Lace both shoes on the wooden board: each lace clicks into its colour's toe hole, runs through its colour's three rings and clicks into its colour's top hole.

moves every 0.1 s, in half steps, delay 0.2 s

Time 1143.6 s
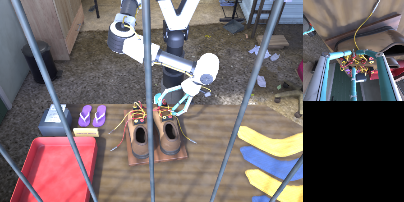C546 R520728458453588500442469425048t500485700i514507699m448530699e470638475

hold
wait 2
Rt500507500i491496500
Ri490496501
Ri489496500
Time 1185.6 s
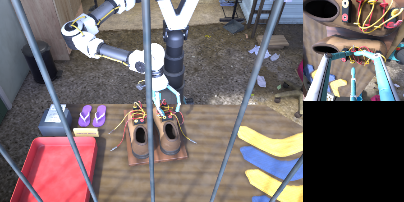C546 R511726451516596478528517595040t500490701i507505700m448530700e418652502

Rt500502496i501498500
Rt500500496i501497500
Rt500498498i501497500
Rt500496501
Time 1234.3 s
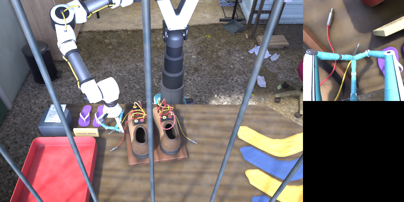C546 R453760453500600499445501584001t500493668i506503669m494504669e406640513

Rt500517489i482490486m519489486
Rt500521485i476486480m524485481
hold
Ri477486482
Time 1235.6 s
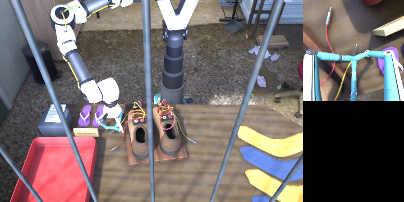C546 R452760454500600500445500584000t500495665i504503666m498503666e405640513

R500400500
R499382502
R501374496500508496500
R504376489497520490500
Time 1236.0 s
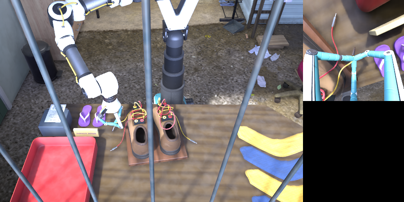C546 R452748454500600499445501584000t500495665i504503666m498503666e402635518

R509380478496534481500
R514386469493546474500e480482535
R519392462493556467500e480484535
R524398460496560462500
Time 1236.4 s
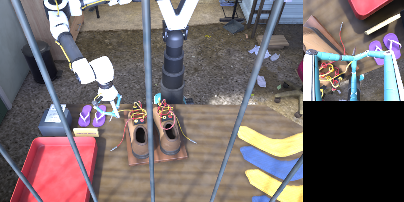C546 R453728451507600497457505590000t500495665i504502666m498503666e398631524

R536410462499560459500
R552424466501560458500
R567448472505558459500
R579470479508558458500
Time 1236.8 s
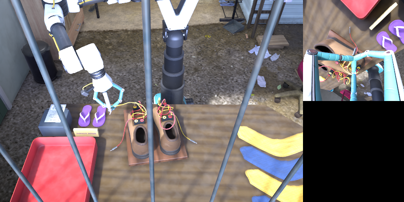C546 R459712444526596490491513599000t500495665i504502666m498503666e396630528

R579492485511556455500
R573510490512556453500
R560524493514554452500
R549534495517552451500
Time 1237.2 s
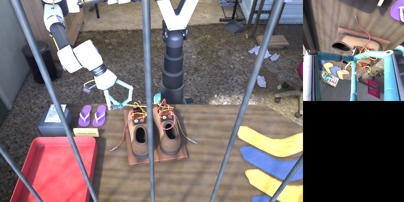C546 R473707439544588483527505596000t500495665i504502666m498503666e396632529

R539536498518546453500
R532532500515538461500
R523522500512528470500
R514512501507516483500
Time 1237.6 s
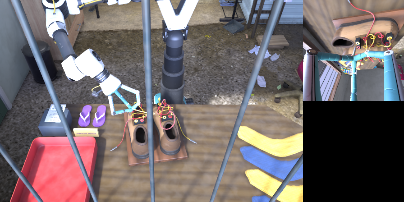C546 R482712438560576476552485584000t500495665i504502666m498503666e395636531

hold
hold
hold
hold
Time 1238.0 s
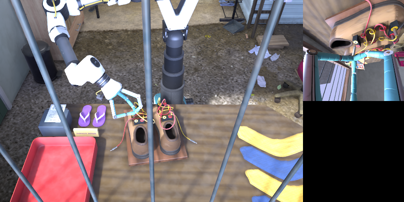C546 R484714437565571473558476578000t500495665i504502666m498503666e395638532

hold
hold
R506502500
R510506497
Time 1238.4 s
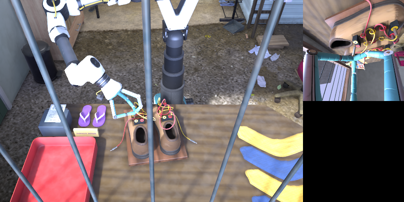C546 R484714438565571473558476578000t500495665i504502666m498503666e394638532

R515512495
R514514497
R509516499
R503514503
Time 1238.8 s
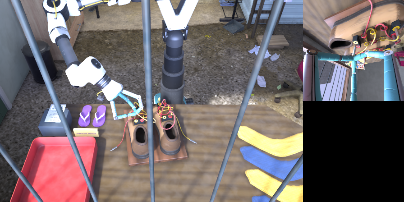C546 R486715437565571473558476578000t500495665i504502666m498503666e395638530

R500512504
R498510506
hold
hold
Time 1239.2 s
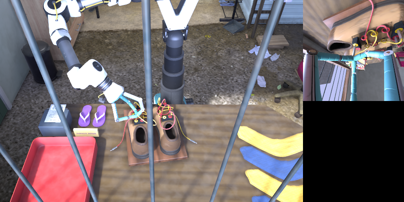C546 R486718437565571473558476578000t500495665i504503666m498503666e396639530

hold
hold
hold
R502508507
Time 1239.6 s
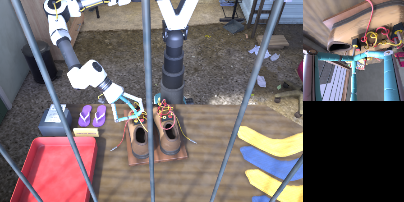C546 R486719437565571473558476578000t500495665i504503666m498503666e395639530

R502514507
R502520507
R500522506
hold
R500514504
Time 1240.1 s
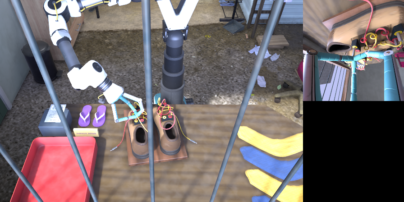C546 R485720437565571473558476578000t500495665i504503666m498503666e396640530

Rt500518488
hold
hold
R503508503
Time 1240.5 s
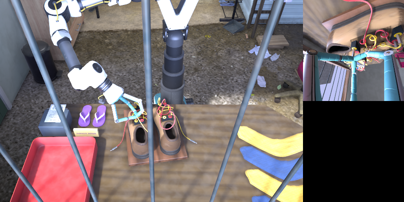C546 R485721438565571473558476578000t500495665i504503666m498503666e396640530

R503502503
R503496503e500496500
R503492503e500494500
R503494503
hold
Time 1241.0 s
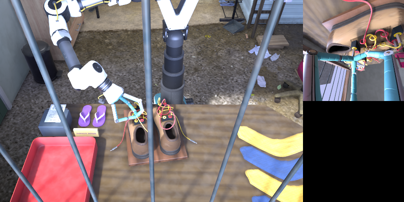C546 R485720437565571473558476578000t500495665i504503666m498503666e395639530

R503496503
hold
hold
hold
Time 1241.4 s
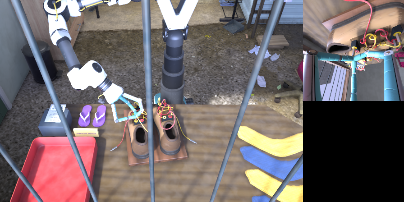C546 R485720438565571473558476578000t500495665i505503666m498503666e395639530

hold
R506496502
hold
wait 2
R503498503t500518488i477487484
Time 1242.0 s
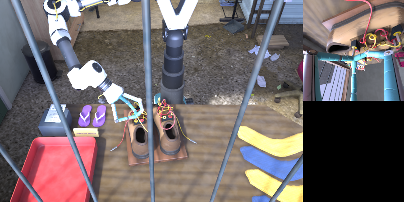C546 R485720438565571473558476578000t500495665i505503666m498503666e395639530

Rt500512492i484491489m514490489
Rt500499498i498499497m500498497
Rt500490502i508505501m490504501
Rt500489503i509506502m488505502
Rt500490504i508505502m488505503
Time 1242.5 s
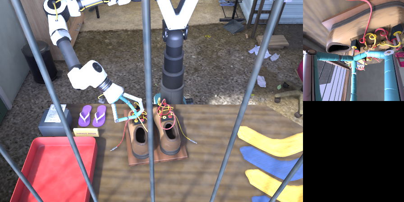C546 R486720438565571473558476578002t500491665i507503666m496504665e395639530

Rt500497501i503502501m495502501
Rt500501500m499500500
Rm501499500
hold
Rm501500500
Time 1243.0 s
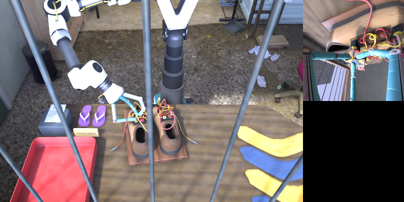C546 R486720438565571473558476578019t500484668i514508668m486508668e395639530

hold
R501494503
R498488506
R491478507
R485468511
R478456513
R471440514
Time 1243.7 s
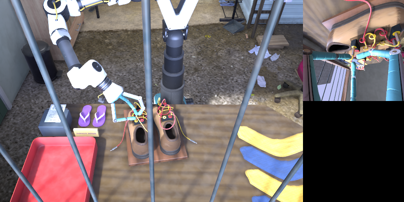C546 R485718438565571473558476578019t500484668i514508668m486508668e395638532

R467424517
R465410519
R467404519
R473418515
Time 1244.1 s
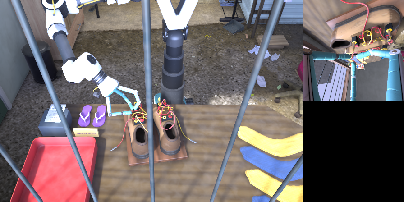C546 R479708440565571473558476578019t500484668i514508668m486508668e392635538

R480440512
R491466507
hold
hold
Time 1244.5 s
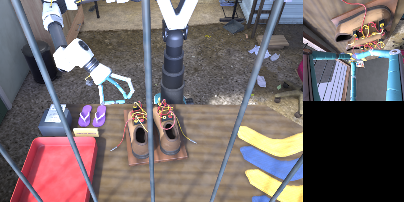C546 R475696442565571473558476578019t500484668i514508668m486508668e390634543

hold
hold
R499504497495492509500
R494512493490482520500
R490522487484470530500
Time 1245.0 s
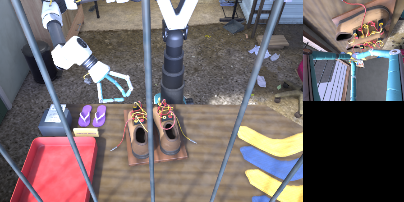C546 R474695442565571473558476578019t500484668i514508668m486508668e390634543

R488530482480462540500
R486536482481456544500
R484538481482452547500
R484538481485448545500e522488442
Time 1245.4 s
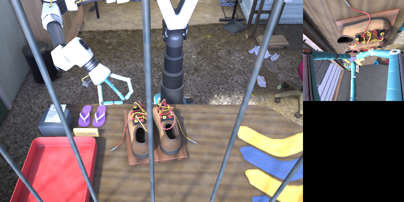C546 R472700440557579477546493588019t500484668i514508668m486508668e393633536

R484538481485448545500e525488441
R485538479487446544500e528484440
R484538481490446543500
R485538479494444543500
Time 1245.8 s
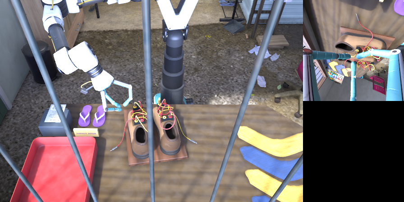C546 R468707437541590483517511598019t500484668i514508668m486508668e397631526

R485540479497442542500
R485540479500442539500
R484540481501442537500
R484540481503442536500
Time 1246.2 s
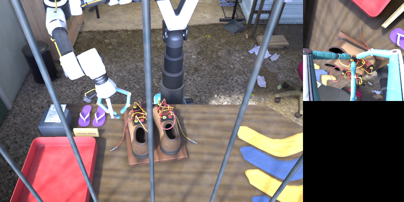C546 R463715433523597490482514597019t500484668i514508668m486508668e404630516

R486542482506442534500
R489548483507448531500
R490558487508460524500
R494568493504474517500
